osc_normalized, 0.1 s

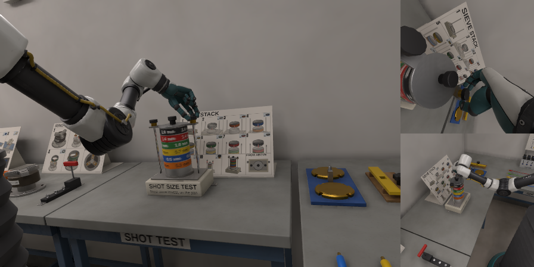R 511 -538 274, -30 -47 -83, 85 -53 0, 34, tips 14 22 124, 23 72 126, 5 70 126, -10 42 57, -22 42 51. Base. Camera -422 -513 367, 98 -5 -17, -7 -99 -11

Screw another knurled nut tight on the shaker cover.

[-0.002, -0.003, -0.001, -0.002, 0.000, 0.249, 0.14, 0.001, 0.013, 0.000, 0.000, 0.000, 0.000, 0.000, 0.000, 0.000, 0.000, 0.000, 0.000, -0.001, -0.006, -0.003, 0.000, 0.000, 0.000]
